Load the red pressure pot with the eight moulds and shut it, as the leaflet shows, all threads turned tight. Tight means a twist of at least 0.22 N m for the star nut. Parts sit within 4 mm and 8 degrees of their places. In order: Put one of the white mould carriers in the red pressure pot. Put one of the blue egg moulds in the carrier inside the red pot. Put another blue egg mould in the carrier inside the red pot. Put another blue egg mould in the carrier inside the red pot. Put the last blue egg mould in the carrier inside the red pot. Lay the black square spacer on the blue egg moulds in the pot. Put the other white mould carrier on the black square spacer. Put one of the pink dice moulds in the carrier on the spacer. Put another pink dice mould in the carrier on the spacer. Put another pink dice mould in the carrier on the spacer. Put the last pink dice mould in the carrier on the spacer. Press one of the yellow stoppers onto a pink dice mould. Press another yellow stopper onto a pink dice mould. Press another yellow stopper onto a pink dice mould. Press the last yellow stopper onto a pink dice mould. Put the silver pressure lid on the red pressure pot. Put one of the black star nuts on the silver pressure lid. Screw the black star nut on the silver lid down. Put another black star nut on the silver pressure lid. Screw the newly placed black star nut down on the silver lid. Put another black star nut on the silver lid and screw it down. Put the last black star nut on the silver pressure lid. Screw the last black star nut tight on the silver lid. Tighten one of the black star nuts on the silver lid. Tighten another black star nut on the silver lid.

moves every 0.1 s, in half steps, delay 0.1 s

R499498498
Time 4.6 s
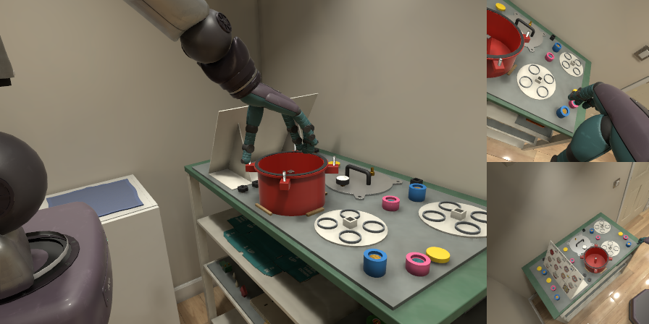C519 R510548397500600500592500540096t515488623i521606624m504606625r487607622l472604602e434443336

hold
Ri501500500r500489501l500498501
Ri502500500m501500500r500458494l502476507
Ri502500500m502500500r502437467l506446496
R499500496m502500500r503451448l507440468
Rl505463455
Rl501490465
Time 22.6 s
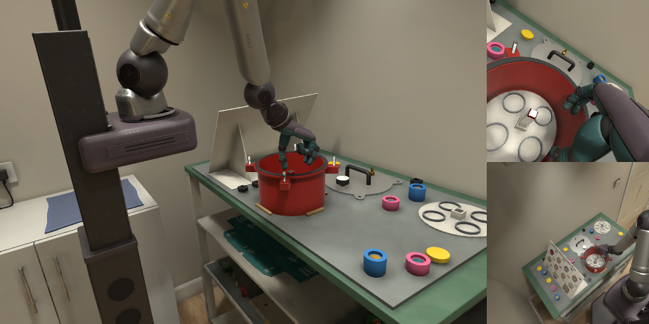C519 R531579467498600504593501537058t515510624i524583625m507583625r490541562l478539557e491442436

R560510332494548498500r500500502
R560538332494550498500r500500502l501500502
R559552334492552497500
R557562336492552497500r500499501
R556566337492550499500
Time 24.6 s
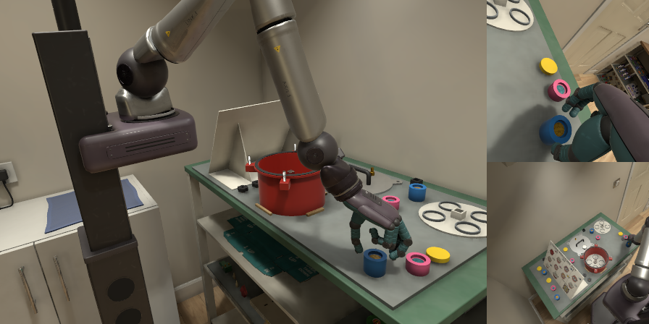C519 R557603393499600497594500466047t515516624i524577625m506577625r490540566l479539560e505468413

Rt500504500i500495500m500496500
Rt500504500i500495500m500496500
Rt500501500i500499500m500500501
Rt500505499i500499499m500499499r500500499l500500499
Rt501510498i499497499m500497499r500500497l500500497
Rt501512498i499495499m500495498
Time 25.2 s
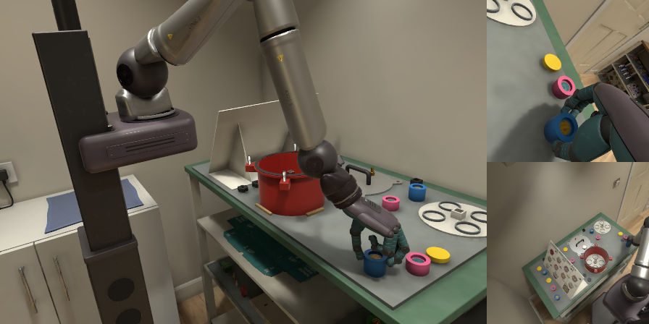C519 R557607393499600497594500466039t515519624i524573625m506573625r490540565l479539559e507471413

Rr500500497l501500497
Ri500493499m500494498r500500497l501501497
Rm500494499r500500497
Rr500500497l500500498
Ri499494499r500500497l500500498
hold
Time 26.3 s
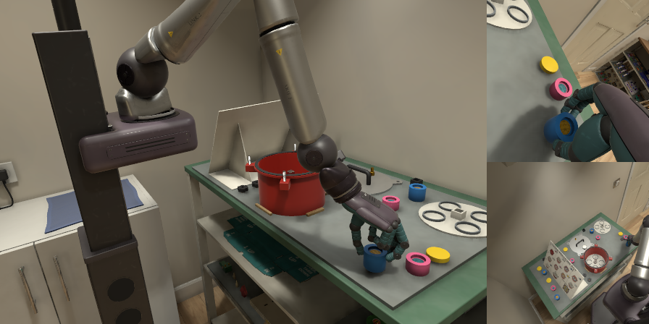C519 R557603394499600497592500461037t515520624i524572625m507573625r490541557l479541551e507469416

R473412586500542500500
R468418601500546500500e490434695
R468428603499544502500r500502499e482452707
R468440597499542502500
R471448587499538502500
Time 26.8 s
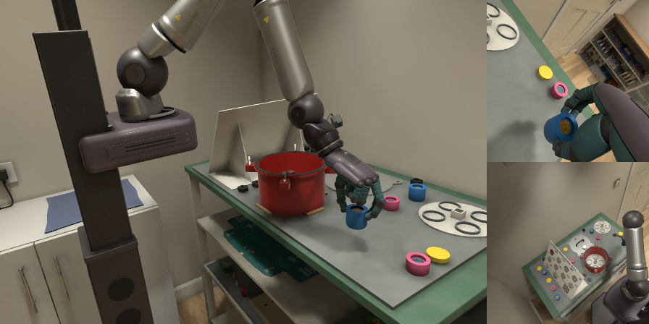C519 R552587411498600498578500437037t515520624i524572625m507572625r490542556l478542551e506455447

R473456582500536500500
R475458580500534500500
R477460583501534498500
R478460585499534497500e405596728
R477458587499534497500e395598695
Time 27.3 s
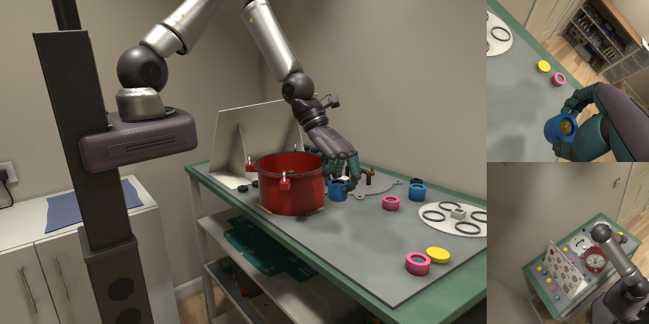C519 R547579428497600499559501420037t515520624i524572625m507572625r490543556l478542551e497458490

R472458602498542499500e377608674
R463456625497552501500e354618660
R458462646497558501500e348622635
R454470657498562499500e359610601
R458492652498560499500e389592566
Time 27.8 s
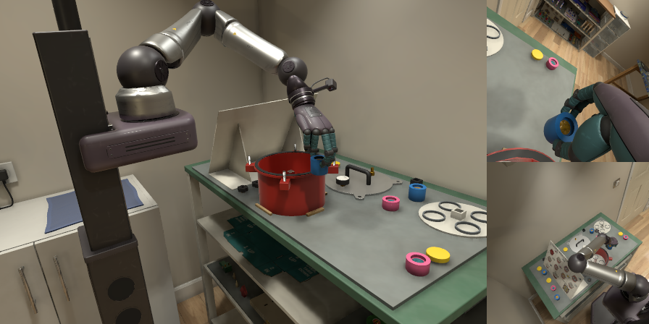C519 R541571452497600499531500405037t515520624i524572625m507572625r490543556l478542551e472479526

R465518638500556500500e425576542
R472542615499548502500e460566525
R482556593501540503500e487560515
R487552565501528503500e497542508
R492536535
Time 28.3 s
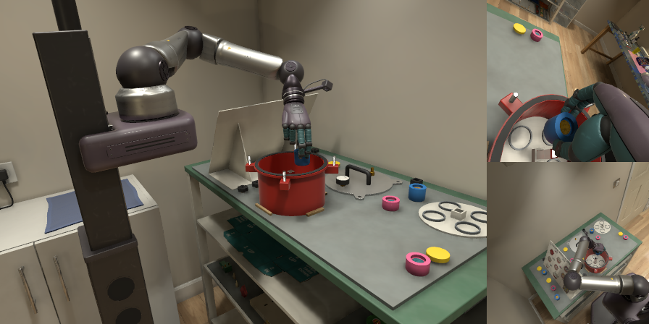C519 R534577478497600499495499400037t515520624i524572625m507572625r490543556l478542551e456498536

R496516513502508501500
hold
hold
R501500498
R503502497
R518512491
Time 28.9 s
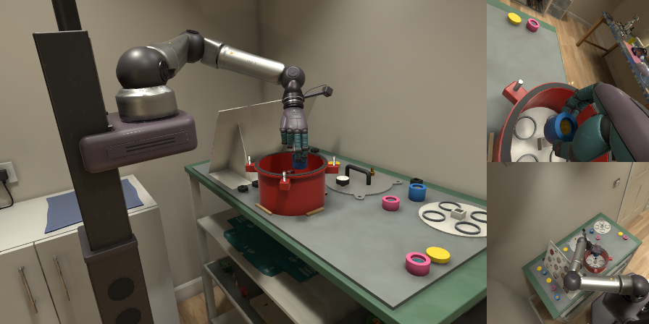C519 R534579480497600500491500400037t515520624i524572625m507572625r490543556l478542551e456499536

R532526485
R540548482
R537566483
R523580487
R511586491e527558496
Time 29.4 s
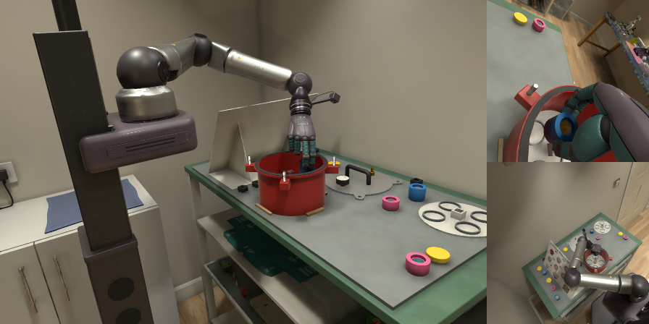C519 R540586478497600500491500400037t515520624i524572625m507572625r490543556l478542551e463503535

R504582495
R499572496
R499554497
R499536497
R499518497
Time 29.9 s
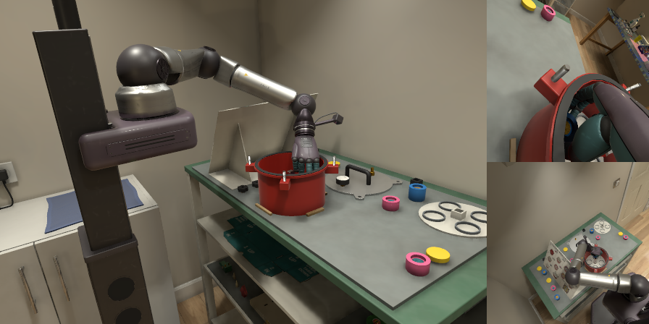C519 R541602478497600500491500400037t515520624i524572625m507572625r490543556l478542551e467512534

hold
R499502497
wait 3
Ri499495499
R501500498500498500500t501505499i499498499m500497499
Rt500499500i500501500m500501500
Rt500498500i500502500m500502500
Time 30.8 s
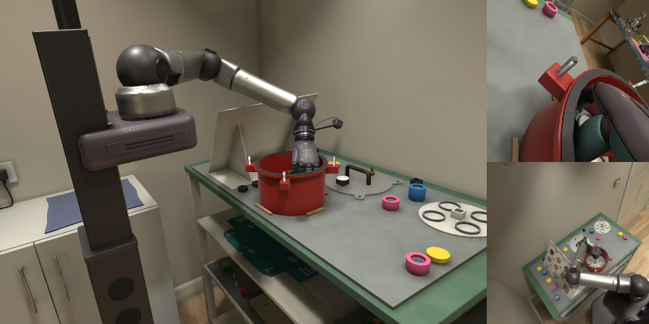C519 R541604478497600500492500400038t515519624i524572625m507573625r490543556l478542551e468514534

R499494497500498500500t500496500i500504500m500504500
R496474499500494500500t500491500i500510500m500510500r500498502l500499502
R493446502500492500500t500492500r500499504l500499503
R494408504501486503500t500495500r500497505l501498506
R501378503501480503500t500499500m500501500r500499506l500500504e466422508
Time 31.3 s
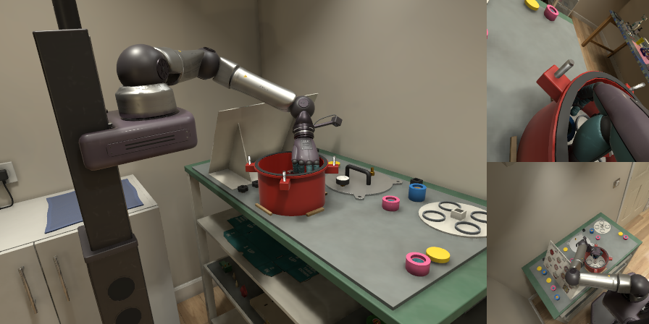C519 R541601478497600500495500400055t515511624i524582625m507582625r490542558l478541552e466512535

R523366499501472503500l500500502e478424501
R546374496499464502500r500501503l500500502e494428494
R580402489499458502500r500500502e528446484
R609434484499450504500r500500502
R635472480499444504500l500500501
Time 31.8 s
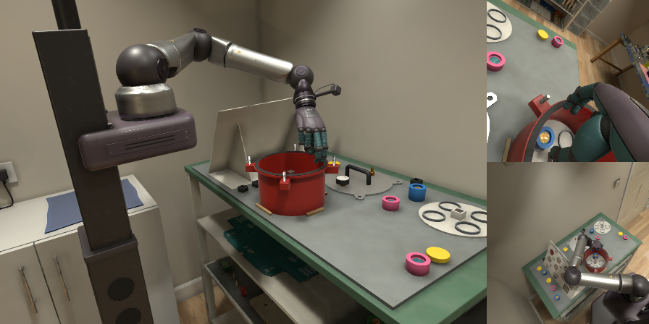C519 R548576478495600499517500401058t515510624i524583625m507583625r490541565l478540558e466496533

R652502479499440504500r500500501
R661530478499436502500l501500501
R666550477499434502500
R664564477497432501500e619534428
R662574476498434499500l500499501e620548418
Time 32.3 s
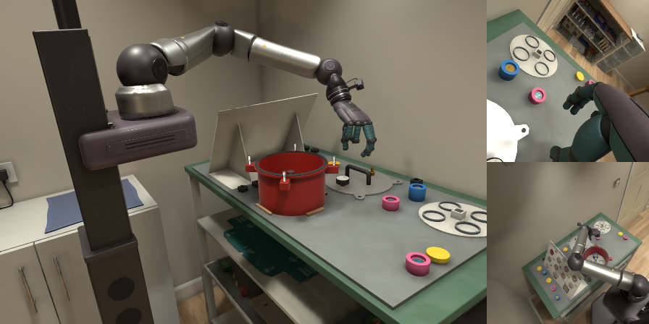C519 R576577475493600496553500415058t515510624i524583625m507583625r490540566l479540559e484495525

R657580477498436499500e615556408
R647582477500442500500e612564398
R629574480500450500500e595562399
R604564484501460498500
R569542489501474498500
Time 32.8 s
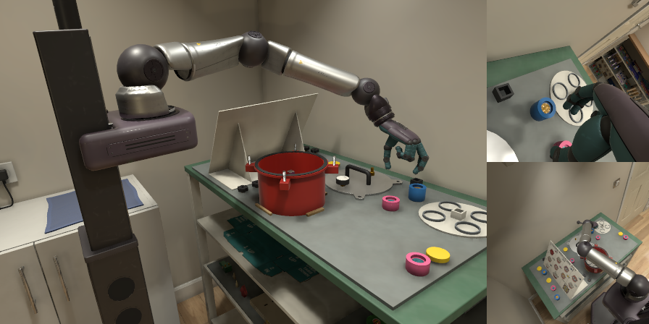C519 R607592470493599491583501444058t515510624i524583625m507583625r490540566l479539560e506506507

hold
R511510499
hold
hold
hold
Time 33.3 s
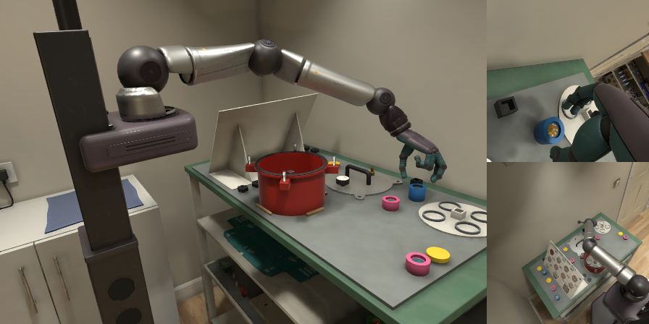C519 R616598469495599490589500454058t515510624i524583625m507583625r490540566l479539560e512511499

hold
hold
R499498497
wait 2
R499514497t500506500i500494500m500495500
R499530496
R499544496m500495500
R499548496t500504500i500495500m500495500
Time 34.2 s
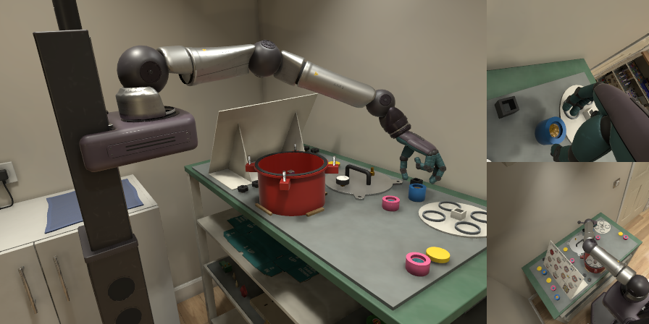C519 R616600469495599491589500454050t515514624i524579625m506580625r490540566l479539560e512512499

R499538497t500504500m500495500
R497524497t500504500i500496500m500495500
R498510499t500499500i500496500m500495500
Ri500496500m500495500
Rt500501500i500501500m500499500
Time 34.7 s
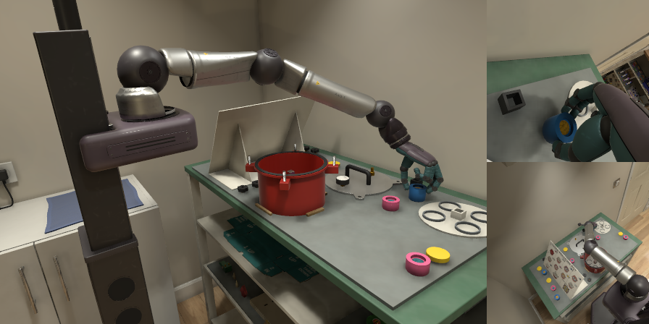C519 R616606469495599491589500454040t515517624i524573625m506573625r490540566l479539560e513517497

Rt501508499i499500500m500499499r500500499l500500499
Rt501512499i499498500m500498499r500500497l501500497
Rt501513498i500495499m500495498
Rt500511498r500500497l501501497
Rt500511498i500493499m500493499r500500497l501500497
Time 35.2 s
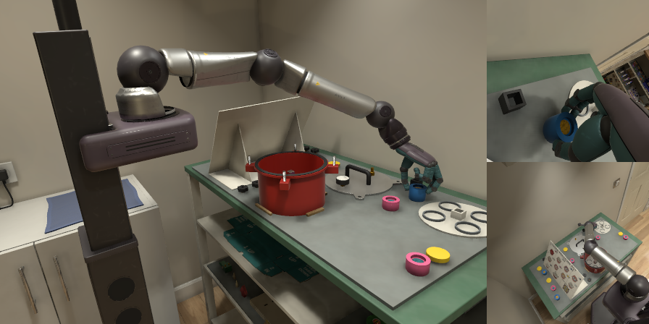C519 R616607469495599491589500454038t515519624i523573625m506572625r490540563l479539557e513517497

R496486499i499494499l500500498
R491464501500498500500r500500497l500500498
R477438507
R453414514500496500500t501512498r499500497l500501498
R423404521500494500500
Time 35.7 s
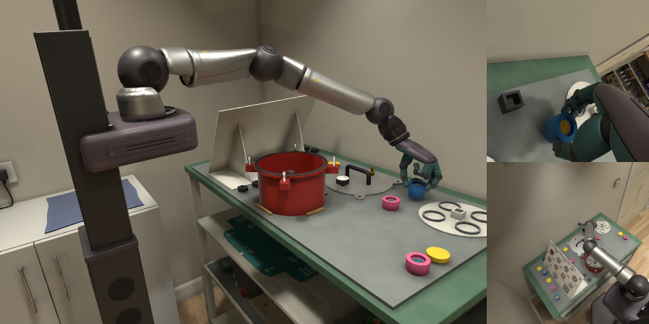C519 R615603469495599491589500454038t515519624i524572625m507572626r491540559l479539554e512513499

R395400530500492500500
R372402535500492500500r500501499l500501499e409364571
R356406539500492500500e394364564
R346412539499492502500e386370553
R339422539499490502500r500501499l500501499e377376539
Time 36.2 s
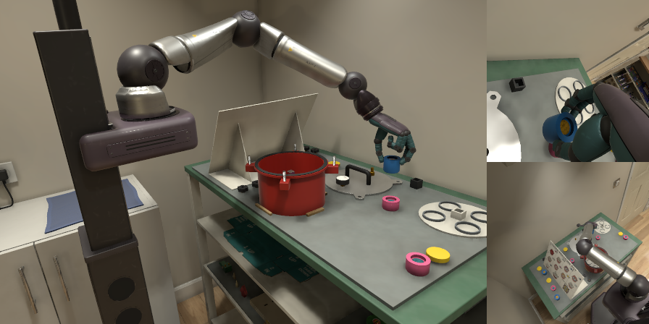C519 R596583475497599490591499459038t515519624i524572625m507572626r490541557l478541552e498487512

R336434538499488502500e373384527
R332446535499488502500e372396518
R332464530499488502500m499494498r500502499e374410511
R335484527499488502500e382426505
R343506523499488502500e399446500
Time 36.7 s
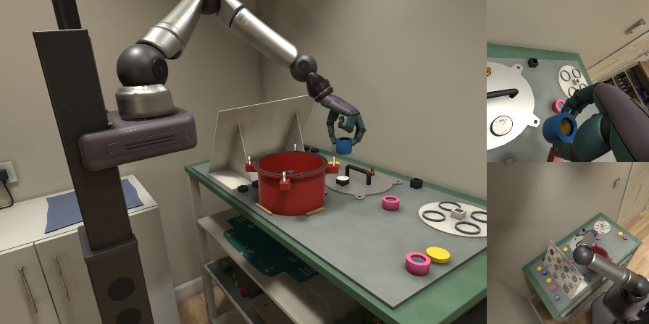C519 R563571483497599490594499466038t515519624i524572625m506572626r490542556l478542551e473464518

R354528521501488503500e420462499
R370544516499490502500e446478499
R391552512500492500500e470490501
R419546509500494500500e487498502
R453530503e496500501
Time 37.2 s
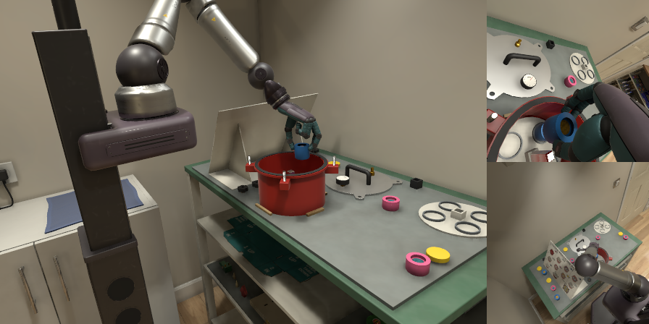C519 R535576487497599490596500473038t515519624i523572625m506572625r490543556l478542551e457456518

Re500502500
hold
hold
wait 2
Rt499512498
hold
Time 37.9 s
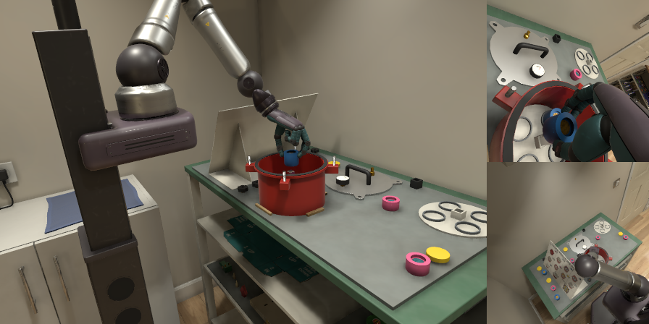C519 R529580488497599490597500474038t515519624i523572625m506572625r490543556l478542551e457456518

R501498496
hold
hold
hold
R502512513
R508526528
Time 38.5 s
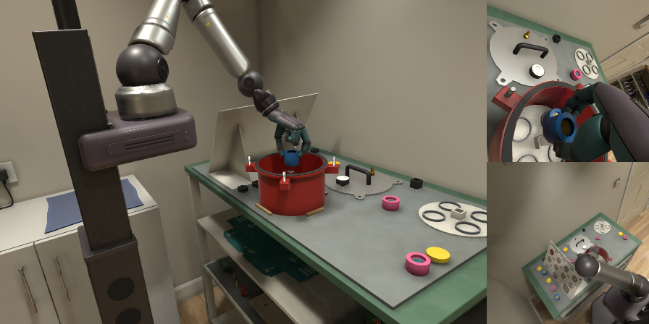C519 R529580488497599490597500474038t514519624i523572625m506572625r490543556l478542551e457456517

R509548537
R509564535
R506580521e539562530
R503586509e552560522
R500582500e557556513
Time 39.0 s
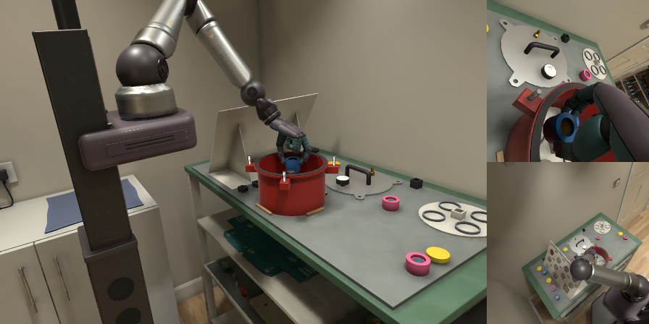C519 R531589494497599489597500474038t514519624i523572625m506572625r490543556l478542551e458465524

R498572499e547550509
R499554497e535540508
R499536497t501512498e523528506
R499520497e514516503
Re506508502
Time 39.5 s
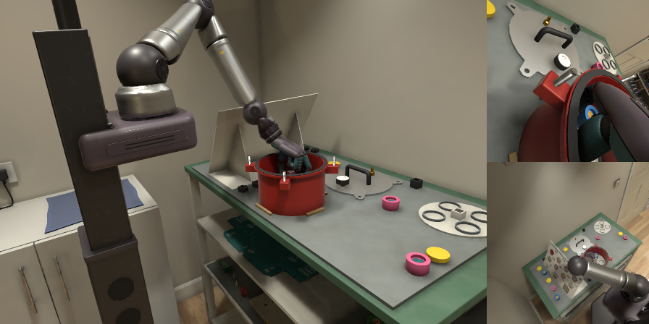C519 R531603495497599489597500474038t514519624i523572625m506572625r490543556l478542551e467475526

hold
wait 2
R499500497500498500500t501506499i500497499m500497499
Rt501500500i500500501m500499500
Rt500498500i500502500m500502500
R499494497502498501500t500496500i500504500m500504500
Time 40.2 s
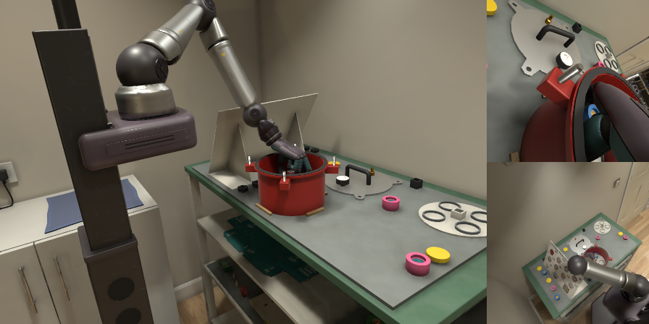C519 R531604495498599489597500475040t515518624i524573626m506572625r490543556l478542551e468475526

R497474497t500491500i500510500m500512500r500499502l500499501
R496446499t500493500i500509500r500496504l501497503
R493402508500498500500m500506500r500499505l500499504
R489364522500496500500r500499503l500499503
R485342544500494500500r500501504l500501504
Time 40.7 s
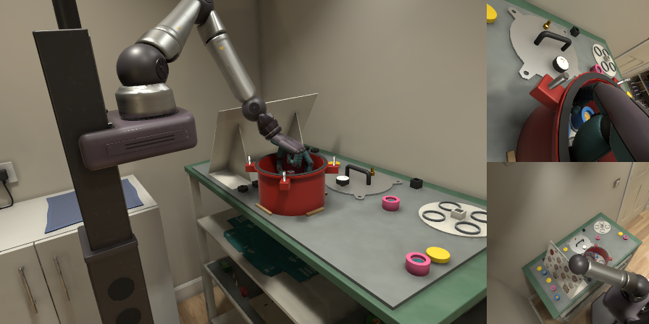C519 R531595495498599490597500476058t515510624i524583625m506584625r490541560l478540554e460466524

R484336560500492500500r500500504l501499504
R485340582500490500500l501499504
R487344597500488500500r500500502
R487354608500484500500
R486362618500482500500r500499501
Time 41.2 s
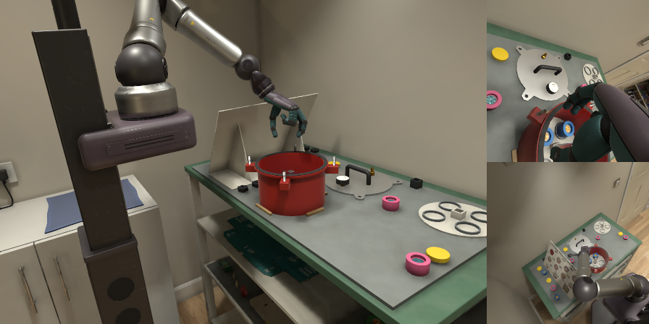C519 R528566508498599490598500482059t515510624i524583625m506584625r490541565l479539559e431461524

R487374628500478500500
R485386639500478500500r500499501
R485412653500476500500
R484442663500476500500
R484488668500476500500
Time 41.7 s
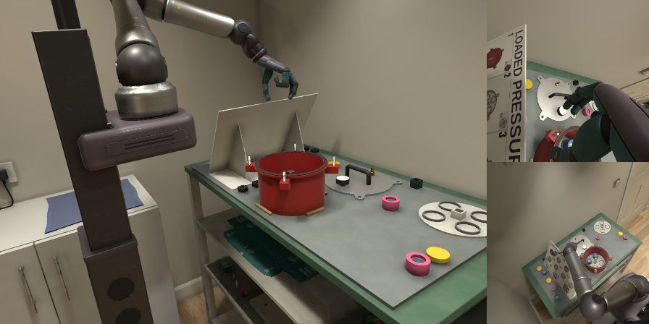C519 R525540538500599490600500497059t515510624i524583625m506584625r490540566l479539560e416461521

R487528666500476500500
R491570655500476500500e525576551
R492600643502476501500
R496624625502478501500
R498640613502480501500
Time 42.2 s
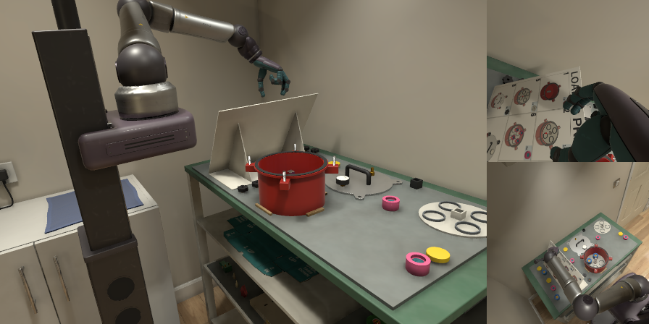C519 R523547567501599489599500512059t515510624i524583625m506584625r490540566l479539560e419472528

R500650601502482501500
R503654594502484501500
R502658589503484499500e547628535
R502656583503486499500e546634526
R501642572503488499500e547626518
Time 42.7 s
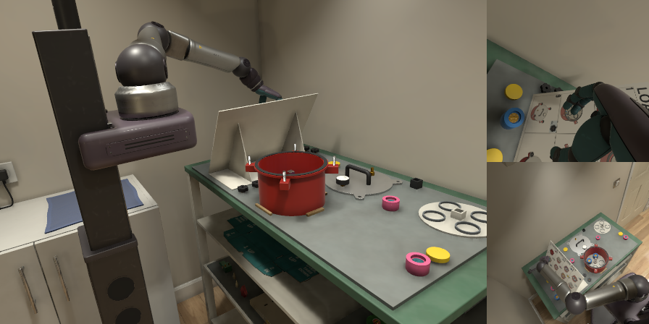C519 R524576589502599489597500525059t515510624i524584625m506584625r490540566l479539560e428493537

R500616557502492501500
R501576534
hold
R499514504
hold
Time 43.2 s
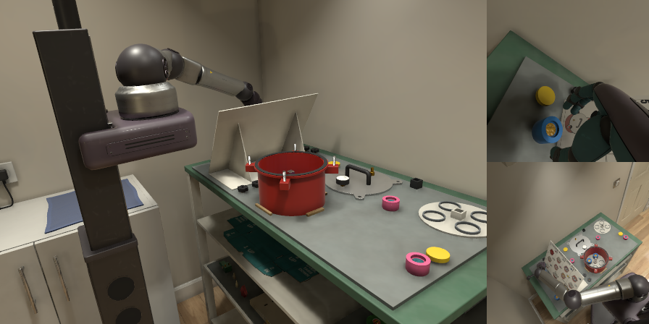C519 R524597600503599489595500530059t515510624i524583625m506584625r490540566l479539560e436511539

hold
hold
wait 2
R501494498
hold
hold
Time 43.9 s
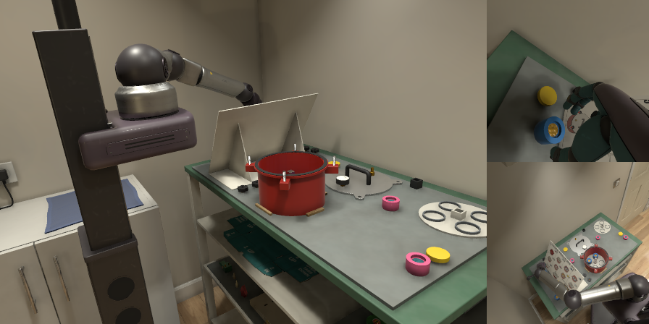C519 R524598600503599489595500530059t515510624i524583625m506584625r490540566l479539560e436512539

hold
hold
R499514496502498501500t500506500i500495500m500495500
R500530494
R500544494i500495500m500495500
R501546496t500504500i500495500m500495500
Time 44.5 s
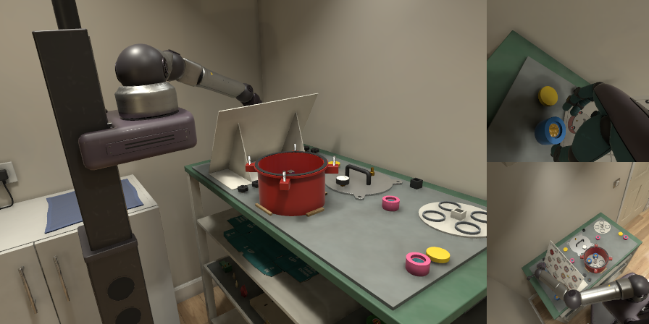C519 R524600600503599490595500531051t515514624i524580625m506580625r490540566l479539560e437512539

R499536497t500504500i500495500m500495500
R499522497t500504500i500495500m500495500
Rt500504500i500495500m500495500
Rt500499500i500495500m501495500
Rt500501500i500499500m500499500
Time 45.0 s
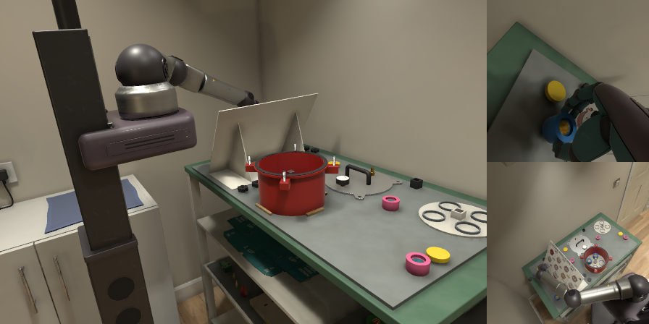C519 R524606600503599490595500531040t515518624i524573625m506573626r490540566l479539560e438517539

Rt501507499i500498499m500498499r500500499l500500499
Rt501512498i499497499m500497498r500500497l501500497
R499500497t501513498i499496499m500496498
Ri499494499m500494498r500500497l501501497
Rm500494499r500500497l501500497
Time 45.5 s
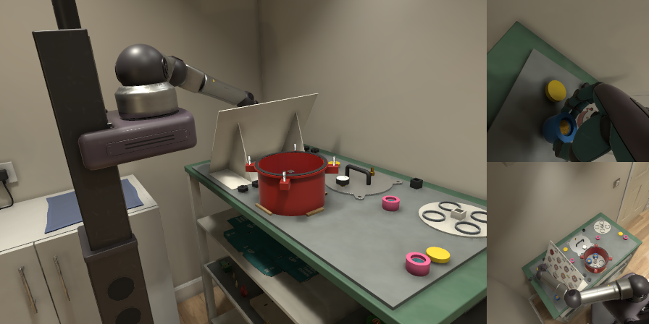C519 R524606600503599490595500531038t515519624i523572625m506572625r490540563l479539557e438517539

R500486494r500500497l500500498
R499466489r500500497l500500498
R499432478501498498500
R498398468501496498500r500501497l500501498e463416498
R496370454500494500500e460388493
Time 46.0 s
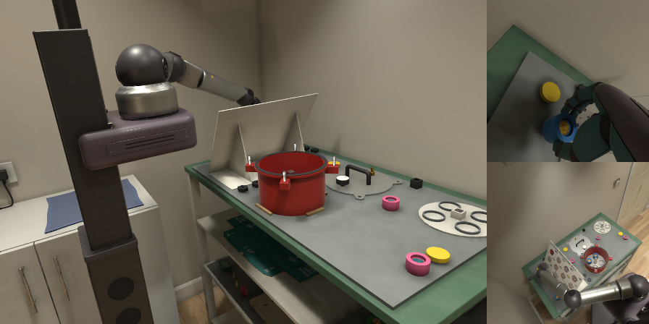C519 R524601599503599490595500531038t515519624i523572625m506572625r491540559l479539554e437513539

R498350442500492500500e461366483
R497340432500490500500r499501499l500501499e467352472
R497336421500488500500e473344460
R497338413500484500500e480340445
R496342406499482502500r500501499l500501499
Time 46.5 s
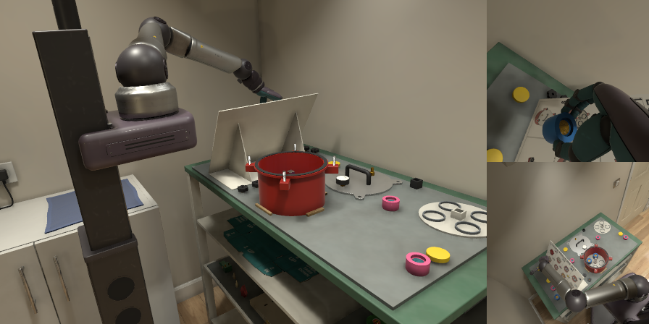C519 R524571587504600491593499537037t515519624i523572625m506572625r490541557l478541552e429487535

R496350398497478501500
R497356387497474501500
R496370379498470499500
R497386368500466500500
R496412360500464500500
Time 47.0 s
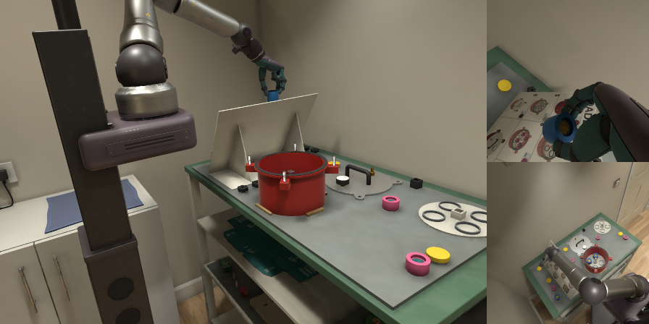C519 R524542566506599491585500552037t515519624i523572625m506572625r490542556l478542551e429453517

R496440353500462500500
R496472353500462500500e568404341
R497504358500462500500e570430359
R496526366500464500500e566454383
R496544379498466499500e562472409
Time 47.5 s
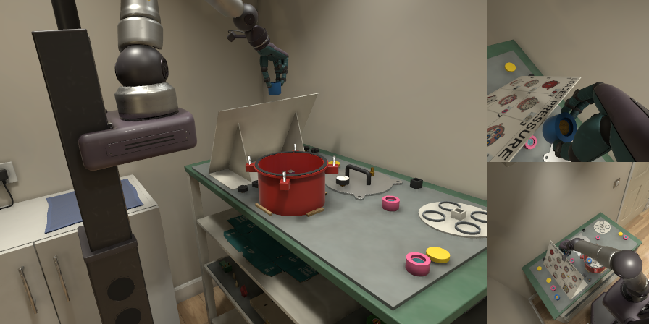C519 R523534538507600494569500572037t515519624i523572625m506572625r490542556l478542551e441430486

R495552389498470499500e561486432
R495560395498470499500e561494451
R497570396500470500500e562502472
R497578396501470498500e567512495
R496590391501470498500
